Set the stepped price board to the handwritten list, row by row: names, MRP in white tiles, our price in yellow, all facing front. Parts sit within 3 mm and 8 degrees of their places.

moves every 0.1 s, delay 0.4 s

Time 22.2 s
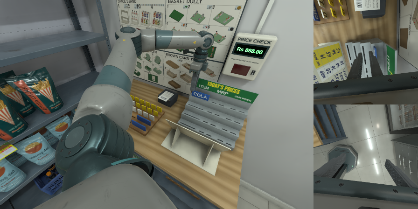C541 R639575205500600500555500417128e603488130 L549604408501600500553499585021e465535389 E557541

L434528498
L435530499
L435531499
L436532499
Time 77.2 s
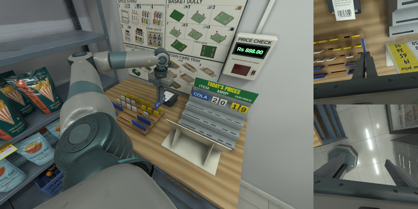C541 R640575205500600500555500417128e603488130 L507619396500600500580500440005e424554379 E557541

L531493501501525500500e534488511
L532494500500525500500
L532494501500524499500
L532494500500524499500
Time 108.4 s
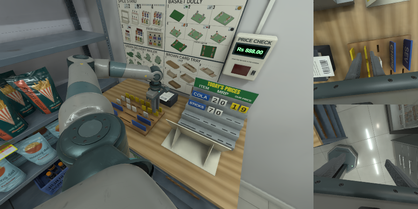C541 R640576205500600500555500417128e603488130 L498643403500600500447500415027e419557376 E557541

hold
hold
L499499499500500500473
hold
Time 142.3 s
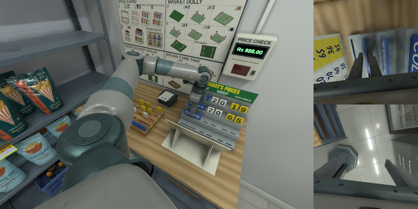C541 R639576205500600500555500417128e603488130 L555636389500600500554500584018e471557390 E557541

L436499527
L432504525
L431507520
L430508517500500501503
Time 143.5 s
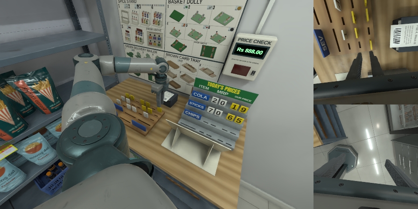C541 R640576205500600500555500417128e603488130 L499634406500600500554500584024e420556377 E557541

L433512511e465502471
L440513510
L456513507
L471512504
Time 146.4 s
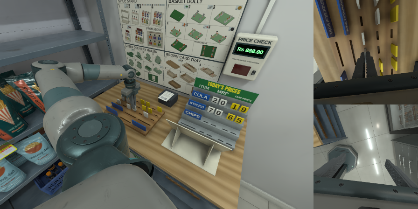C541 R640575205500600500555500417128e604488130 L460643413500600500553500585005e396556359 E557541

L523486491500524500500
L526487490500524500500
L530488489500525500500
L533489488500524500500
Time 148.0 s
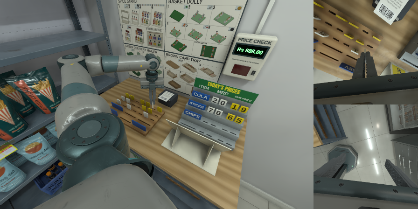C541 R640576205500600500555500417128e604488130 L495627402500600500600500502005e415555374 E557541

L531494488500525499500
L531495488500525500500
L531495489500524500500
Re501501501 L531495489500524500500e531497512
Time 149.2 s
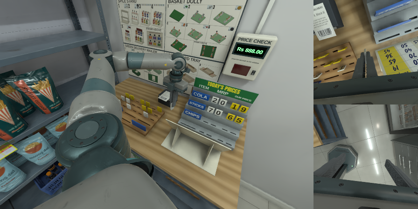C541 R639576205500600500555500417128e603488130 L526623392500600499568500427005e441554386 E557541

L531495489501525499500e534495505
L531495489500525499500
L531495489500525499500
L531494489500525500500
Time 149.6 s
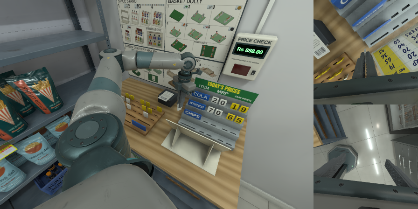C541 R639576205500600500555500417128e603488130 L537621389500600499545500411005e452554389 E557541

L532494488500524500500
L533494488500524500500
L534495488500524499500
L534496487500524499500
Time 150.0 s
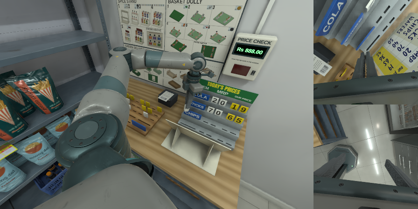C541 R639576205500600500555500417128e603488130 L547621386500600500518500402005e462553390 E557541

L533498488500524499500
L531500488501525500500
L528503490501525500500
L524505491500524500500e527500497
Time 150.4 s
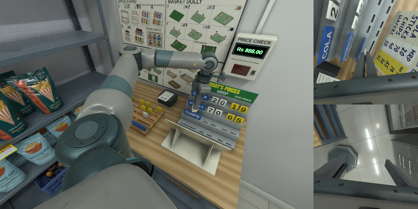C541 R639576205500600500555500417128e603488130 L558619382500600500491500400005e473552390 E557541

L521507493500523499500
L517511494500520499500
L515520494500514499500
L512529495
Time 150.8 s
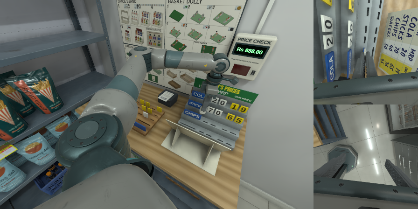C541 R639576205500600500555500417128e603488130 L568620379500600500464500407005e483552390 E557541

L508531497
L503526498
L500516499
hold
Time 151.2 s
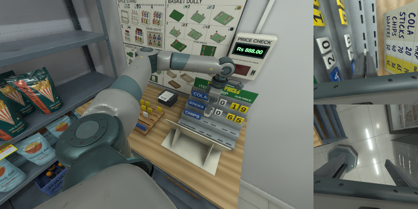C541 R639575205500600500555500417128e603488130 L573626377500600500448500415005e489554389 E557541

hold
hold
hold
L499503500
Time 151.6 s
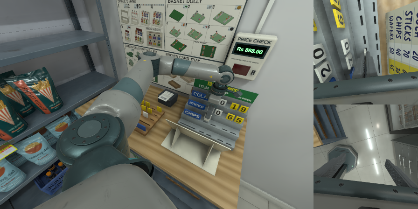C541 R639575205500600500555500417128e603488130 L574632377500600500447500415005e490557389 E557541

L499506499
L499510499
L499511499
L499511500
L499509500500500501513
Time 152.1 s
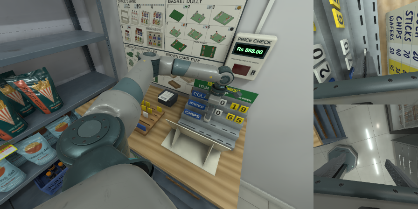C541 R639576205500600500555500417128e603488130 L574633377500600500447500415005e490558389 E557541

hold
hold
hold
L499498499
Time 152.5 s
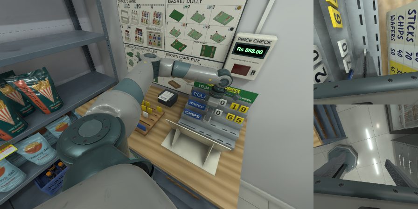C541 R639576205500600500555500417128e603488130 L574637377500600500447500415005e490560389 E557541

L499490499
L496481501
L484474509
L468472520
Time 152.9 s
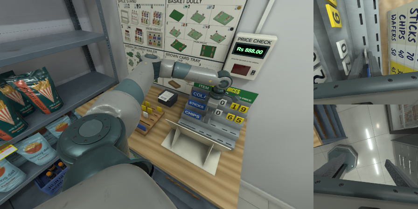C541 R639576205500600500555500417128e603488130 L574638377499600500447499415018e491560389 E557541

L453477530e452488506
L442486536500500500503e443491506
L436494539
L434498539
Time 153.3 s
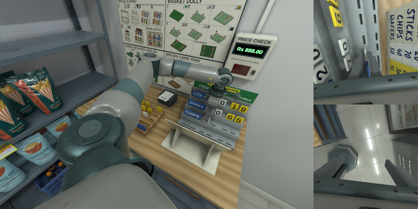C541 R639576205500600500555500417128e602488130 L572632378499600500447500415018e486557390 E557541

L433501537
L433502536
L432504534
L431504533500500500503
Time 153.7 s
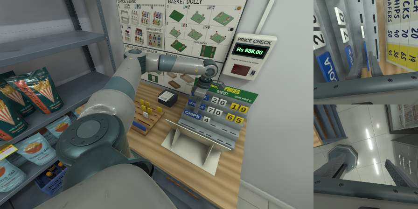C541 R639576205500600500555500417128e603488130 L554628390500600500447500415021e466555390 E557541

L430505531
L430506530
L430507529
L430508528
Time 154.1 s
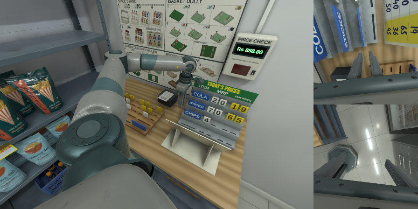C541 R639576205500600500555500417128e603488130 L532629401500600500447500415022e446556387 E557541

L429508528
L429508527
L429507527
L429508527501500500503
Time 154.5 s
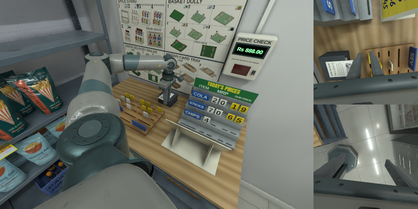C541 R639576205500600500555500417128e603488130 L510631411500600500447500415024e428556381 E557541

L429508527e468500480
Re501503502 L429508528e472502481
L429508527
L430508527500500501500
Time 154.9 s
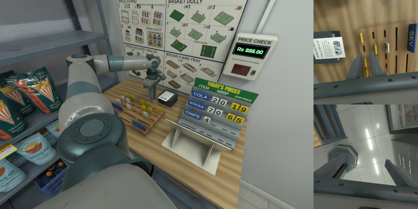C541 R640575205500600500555500417128e604488130 L487634420500600499447500415025e415555374 E557541

L433509525
L440510523
L454511517
L469511511
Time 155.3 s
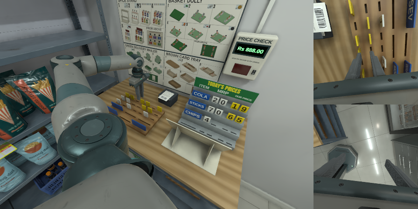C541 R640575205500600500555500417128e604488130 L464637429501600500447500415027e406555367 E557541

L484508505
hold
hold
hold
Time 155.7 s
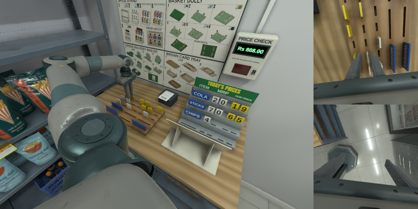C541 R640575205500600500555500417128e604488130 L446641437500600499447499415027e404554365 E557541

hold
L500506499
L500514499
L500520499
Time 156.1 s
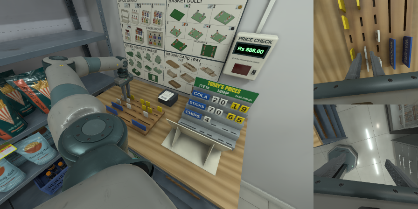C541 R640575205500600500555500417128e604488130 L443642438500600500447499415027e403554365 E557541

L500520499501500500500
L500513499
L500507498
hold
L499499498500500499473
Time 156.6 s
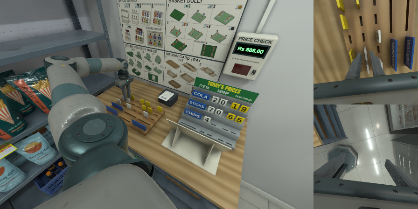C541 R640575205500600500555500417128e604488130 L443647438499600499447499415027e405555367 E557541

hold
hold
hold
L500497499
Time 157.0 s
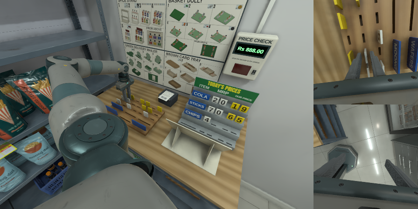C541 R640575205500600500555500417128e604488130 L443650438500600500447500415027e405555367 E557541

Re502500501 L500490499e498503498
L501481498
L503467497
L506458495
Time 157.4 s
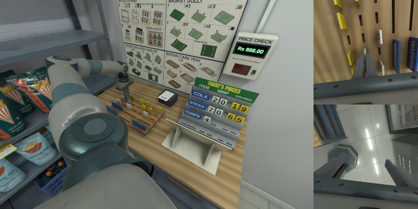C541 R640575205500600500555500417128e604488130 L443650438500600500447500415005e405555366 E557541

L511459493500494501500
L517466490500488501500
L522475488500482500500
L527480486500478500500
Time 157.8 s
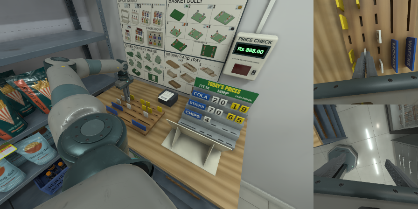C541 R640575205500600500555500417128e604489130 L443644437500600500447500415005e403555365 E557541

L532484483500476500500
L537486480500476500500
L540489478500476500500
L541490478500476499500
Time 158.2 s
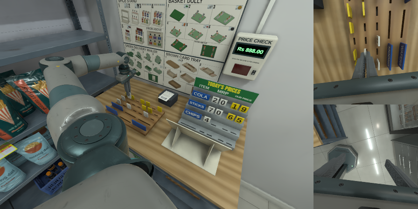C541 R640575205500600500555500417128e604489130 L449633435500600501459500409005e402554364 E557541

L541492478500475499500
L540493479500475499500
L539493480500475499500
L538493480499475500500
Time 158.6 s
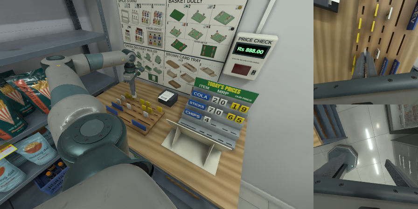C541 R640575205500600500555500417128e604489130 L461629429499600501485501401005e405554366 E557541

L538493480499475500500
L538493479500475500500
L538494479500475500500
L538494480500475499500
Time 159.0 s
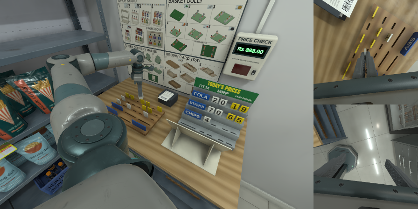C541 R640575205500600500555500417128e604489130 L474627423500600501513501401005e409554370 E557541

L538494480500475499500
L538493480500476499500
L538493480500476500500
L539493480500475500500e528500514
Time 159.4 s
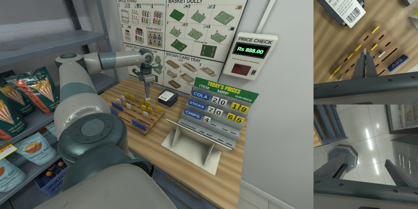C541 R640575205500600500555500417128e604489130 L487626417499600500540501408005e415555374 E557541

Re501498501 L539494480500475500500e529498514
L538494480500475500500
L538493480500475499500
L538493479500475499500
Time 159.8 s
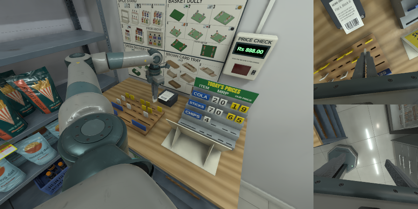C541 R640575205500600500555500417128e604489130 L499624411500600500564500423005e422555378 E557541

L538493480500475499500
L538493480500475500500
L538493480500475500500
L538494479500475500500
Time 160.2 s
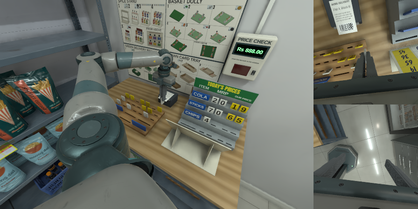C541 R640576205500600500555500417128e604489130 L512623405500600500583500444005e431555382 E557541

L538494479500476500500
Re501500501 L538494480500476500500e538496509
L538493480500475500500
L538493480500475499500
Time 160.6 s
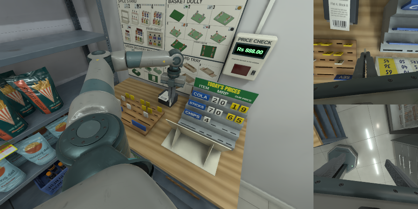C541 R639576205500600500555500417128e604489130 L525621399500600500595500470005e442555386 E557541

L538493480500475499500
L538494480500475499500
L538494481500475500500
L538494480500475500500
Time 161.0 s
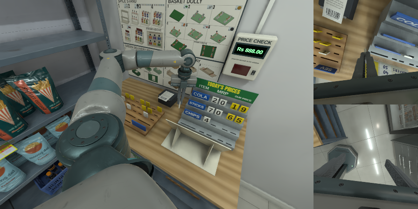C541 R639576205500600500555500417128e603489130 L537619393499600500600501497005e454554389 E557541

L538494480500475500500
L538494480501475500500
L539494480501475499500e542493498
L539494480500476499500e543495497
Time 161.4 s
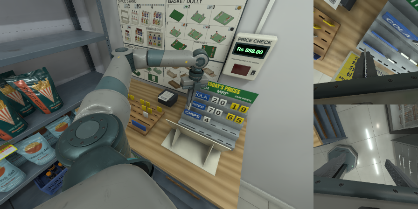C541 R639576205500600500555500417128e603489130 L550617387500600500597500525005e467553390 E557541

Re501499503 L538496480500476499500e543495495
L537499481500476499500
L533504482500475500500
L530506484500476499500
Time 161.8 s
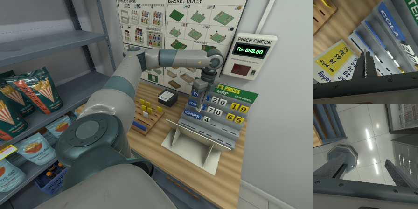C541 R639576205500600500555500417128e603488130 L563616381500600501586500551005e480552390 E557541

L526511486500479500500
L522518488500483499500
L517529491500489500500
L512539493
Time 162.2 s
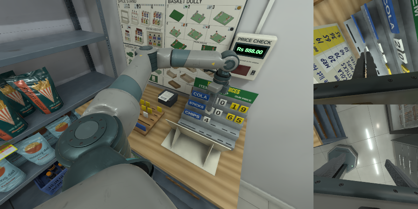C541 R639575205500600500555500417128e603488130 L575616375500600500569500573005e492551389 E557541

L507538496
L503531498
L500517499
L499508499
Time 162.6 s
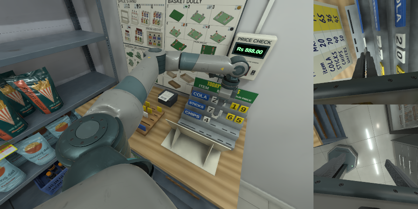C541 R639575205500600500555500417128e603488130 L582623371500600500554500584005e499555387 E557541

hold
hold
hold
hold
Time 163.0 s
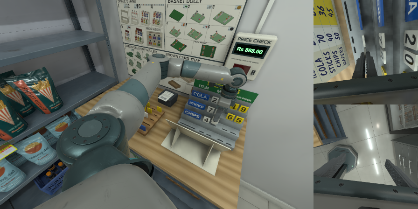C541 R639575205500600500555500417128e603488130 L583632371500600500554500584005e500559387 E557541

hold
L498499500
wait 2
L499501500
L499505500
L499509500
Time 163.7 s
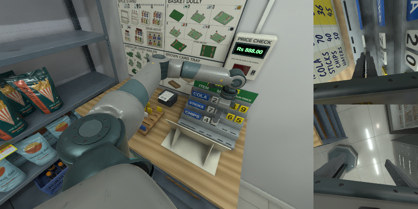C541 R639575205500600500555500417128e603488130 L583633371500600500554500584005e500559387 E557541

L499511500
L499511500
L499509500500500500513
hold
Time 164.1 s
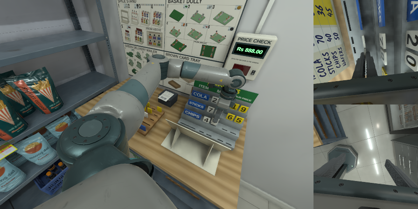C541 R639575205500600500555500417128e603488130 L583634371500600500554500584005e500560387 E557541

hold
L499500499
L499498499
L499491499
